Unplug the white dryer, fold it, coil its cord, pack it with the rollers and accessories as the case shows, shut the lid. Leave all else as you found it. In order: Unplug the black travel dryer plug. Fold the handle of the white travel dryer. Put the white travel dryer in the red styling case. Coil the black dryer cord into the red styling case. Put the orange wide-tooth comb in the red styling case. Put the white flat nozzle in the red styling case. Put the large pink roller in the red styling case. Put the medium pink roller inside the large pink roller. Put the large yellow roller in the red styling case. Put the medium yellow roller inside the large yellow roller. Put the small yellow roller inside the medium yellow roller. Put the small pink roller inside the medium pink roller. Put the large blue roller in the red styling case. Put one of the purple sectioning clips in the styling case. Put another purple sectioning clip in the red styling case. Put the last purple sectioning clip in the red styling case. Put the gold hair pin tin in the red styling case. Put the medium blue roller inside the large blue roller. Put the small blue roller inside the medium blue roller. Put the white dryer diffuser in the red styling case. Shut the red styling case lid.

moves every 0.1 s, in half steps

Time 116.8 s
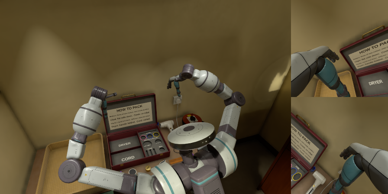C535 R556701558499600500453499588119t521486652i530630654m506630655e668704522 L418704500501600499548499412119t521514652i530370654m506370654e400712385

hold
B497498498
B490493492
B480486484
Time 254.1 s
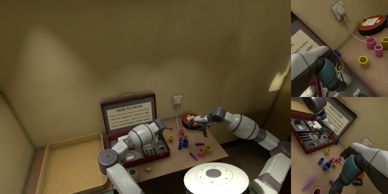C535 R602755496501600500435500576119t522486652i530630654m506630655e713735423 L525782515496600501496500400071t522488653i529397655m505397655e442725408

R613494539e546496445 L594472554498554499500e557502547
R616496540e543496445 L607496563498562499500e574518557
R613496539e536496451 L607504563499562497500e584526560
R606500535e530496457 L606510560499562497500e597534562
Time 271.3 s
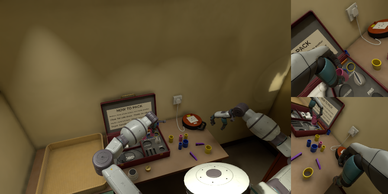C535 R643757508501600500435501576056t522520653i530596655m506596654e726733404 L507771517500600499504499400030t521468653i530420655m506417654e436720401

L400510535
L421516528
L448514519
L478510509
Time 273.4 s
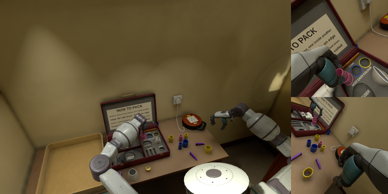C535 R643757508501600500435501576056t522520653i530596655m506596654e726734404 L490780524501600500505500400030t521468653i530420655m506417654e432727398

L500512500
L500512500
L500512500
L500512500
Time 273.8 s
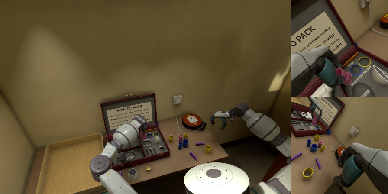C535 R643757508501600500435501576056t522520653i530596655m506596654e726734404 L490783524501600500505500400030t521468653i530420655m506417654e432728398

L500512500
L500510500
L500510500
L500512500
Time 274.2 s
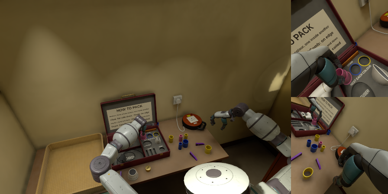C535 R643757508501600500435501576056t522520653i530596655m506596654e726734404 L490785524501600500505500400030t521468653i530420655m506417654e432729398

L500512500e500498500
L500512500
L500508500
hold
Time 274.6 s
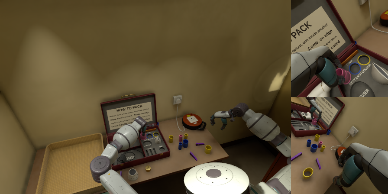C535 R643757508501600500435501576056t522520653i530596655m506596654e726734404 L490788524501600500505500400030t521468653i530420655m506417654e432730398

L500502500
hold
hold
Rt500497500i500503500m500503500 Lt501494499i500504499m500502500
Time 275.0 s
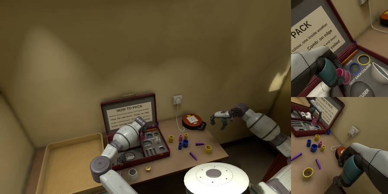C535 R643757508501600500435501576056t522520653i530596655m506596654e726734404 L490788524501600500505500400030t521468653i530420655m506417654e432730398

Rt500496500i500504500m500504500 Lt500499500i500501500m500501500
Lt500501500i500499500m500499500
hold
Lt500501500i500499500m500498500
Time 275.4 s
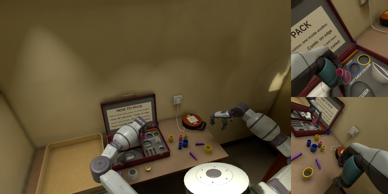C535 R643757508501600500435501576063t521516653i530600655m506600654e726734404 L490788524501600500505500400033t521470654i530418655m506415654e432730398

Li500499500
Lt500504500i500495500m500495500
Lt500507500i500490500m500493500
Lt500505500
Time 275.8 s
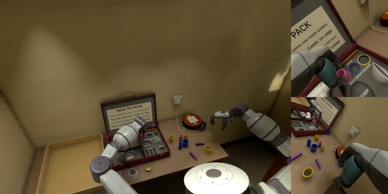C535 R643757508501600500434501576064t521516653i530600655m506600654e726734404 L490788524501600500505500400041t521473654i531414655m506411654e432730398

Lm500497500
Li499499500
hold
R496506496500496500500 L501488498
R487518489500484500500 L500464496
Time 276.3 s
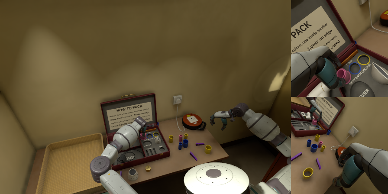C535 R642758508501600500434501575064t521516653i530600655m506600654e726734404 L490787524501600500505500400047t521476654i530409655m506408654e432730398

R480534481500468500500 L497436483500502500500
R471548472500454500500 L495418462500504500500e479462471
R465558467500446500500 L491412437500506500500e467456454
R460564464500442500500 L488416413499508502500e457462438
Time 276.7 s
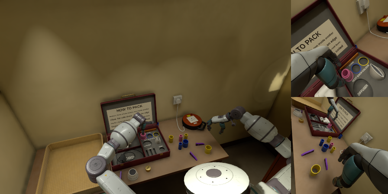C535 R636767502502600501414501551064t521516653i530600655m506600654e726736405 L489771517501600501502501400047t521476654i530409655m506408654e427723392

R458568463500440500500 L485430396497510501500e449474423
R460568464498442499500 L484446385497510501500e447478413
R464564469498448499500 L484456380497512501500e448486407
R471554477500460500500 L484464376496512498500e451492402
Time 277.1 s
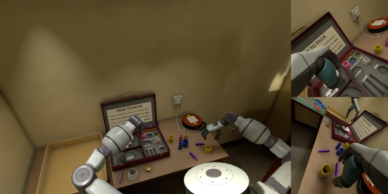C535 R629779496502600501401501515064t521516653i530600655m506600654e722740410 L485760496500600501496501400047t521476654i530409655m506408654e415718374

R483540485498474499500 L484478376496512500500e455500402
R492516494 L484488380497512501500e461506404
L488500395497510501500e468512412
R501500498500500500500 L490512421496508498500e478512433
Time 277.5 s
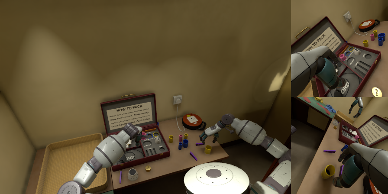C535 R625786493501600501400502499064t521516653i530600655m506600654e721742412 L481755468499600501487501401047t521476654i530409655m506408654e406719354

L494518450e488508458
L497514479
R501502503
hold
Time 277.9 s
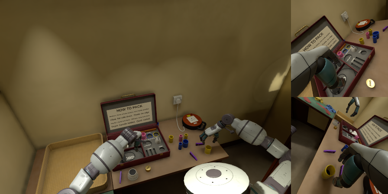C535 R626786493501600501400501499064t521516653i530600655m506600654e721742412 L481757462500600500485499401047t521476654i530409655m506408654e405720348

hold
R502524479498500499500
R506550461497498501500
R507558468497498501500
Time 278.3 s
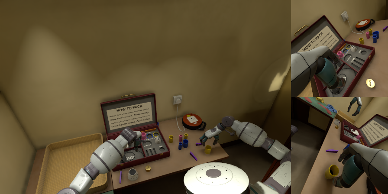C535 R626791489501600500400501498064t521516653i530600655m506600654e723742409 L480758462500600499485499401047t521476654i530409655m506408654e405720348

R504550484
R500532496
hold
hold
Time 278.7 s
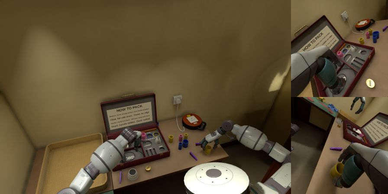C535 R626799487501600499400501498064t521516653i530600655m506600654e724744407 L480758462500600499485499401047t521476654i530409655m506408654e405720348

hold
Rt500503500i500498500m500498500
Rt500506500i500495500m500495500
hold
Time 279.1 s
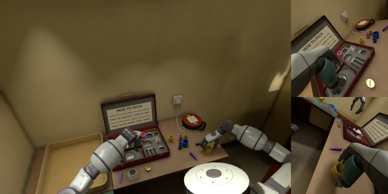C535 R626798487501600499400501498060t522518653i530598655m506598655e724744407 L481757462500600499485499401047t521476654i530409655m506408654e405720348

Rt500505500i500495500m500495500
Rt500504500i500495500m500495500
Ri500495500m500495500
Rt500503500i500495500m500495500
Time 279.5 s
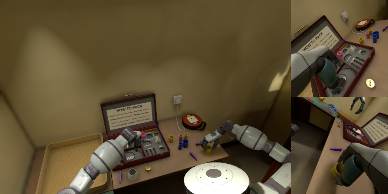C535 R626798487501600499400501498048t522523653i530592655m506592654e724744407 L481757462500600499485499401047t521476654i530409655m506408654e405720348

Rt500504500i500495500m500495500
Rt500504500i500495500m500495500
Rt500499500i500495500m500495500
Rt500502500i500499500m500499500
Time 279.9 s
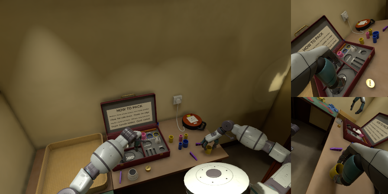C535 R626798487501600499400501498042t522525654i530587655m506587655e724744407 L481757462500600499485499401047t521476654i530409655m506408654e405720348

Rt500507499i500497499m500499499
Rt501513498i500496499
Ri500495499m500498499
R500496500t500512498i500493499m500495499
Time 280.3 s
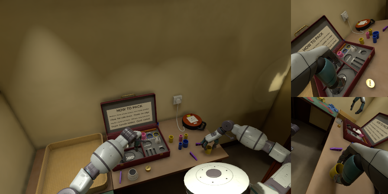C535 R626798487501600499400501498041t522527653i530587655m506588654e724744407 L481758462500600499485499401047t521476654i530409655m506408654e405720348

R500474500i500492498
R497448501
R492420503500502500500e495480511
R484402505500504500500
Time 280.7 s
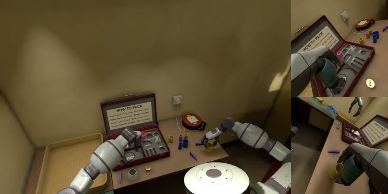C535 R626788487501600499400501498040t522527653i530587654m506587655e723742408 L481758462500600499485499401047t521476654i530409655m506408654e405720348

R462394512500508500500
R440400521498510499500
R421410532498514499500
R407424538500518500500e442486572
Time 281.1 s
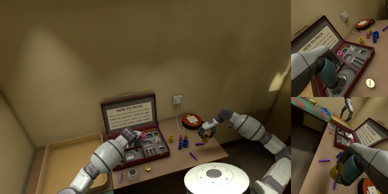C535 R614767492501600499400501506040t521527653i530587654m506587655e716739419 L481757462500600499485499401047t521476654i530409655m506408654e405720348

R397438540500520500500e435484572
R393450540500522500500e427486573
R389462543502522501500e421486572
R385472546502522501500e419486567
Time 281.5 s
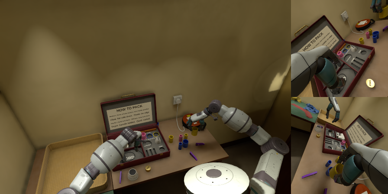C535 R592756501501600498402502522040t521527653i530587654m506587655e701736435 L481758462500600499485499401047t521476654i530409655m506408654e405720348

R383480546502522501500e414486564
R383490546502524501500e412486559
R381500546502524501500e407490556
R383506546504524502500e405490551
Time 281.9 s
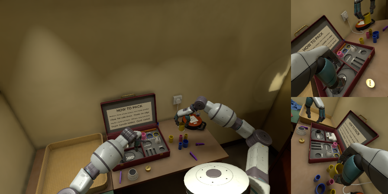C535 R567752512501600497408502538040t521527653i530587654m506587655e681733449 L481758462500600499485499401047t521476654i530409655m506408654e405720348

R383518546503522499500e403492546
R385526546503522499500e404496539
R385538546504522502500e404502535
R390546546504522502500
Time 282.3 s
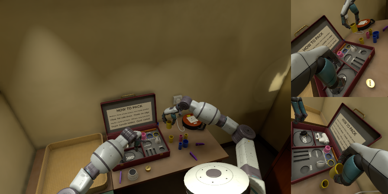C535 R543757522501600497415502553040t521527653i530587654m506587655e660731459 L480757462500600499485499401047t521476654i530409655m506408654e405720348

R399564541502522501500
R410578537502520501500
R428592531504514500500e436534511
R449596521504510500500e457536505
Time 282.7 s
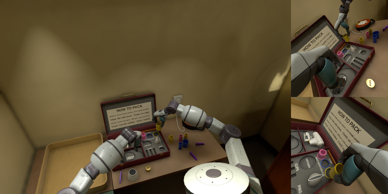C535 R525769530501600497423502564040t521527653i530587654m506587655e642736463 L480758462500600499485499401047t521476654i530409655m506408654e405720348

R471586512502506501500e477536502
R487570507e494532499
R498542504
R500516500502500501500
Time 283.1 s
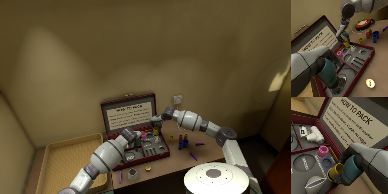C535 R519786532501600498425502566040t521527653i530587654m506587655e638742463 L481758462500600499485499401047t521476654i530409655m506408654e405720348

hold
hold
hold
hold
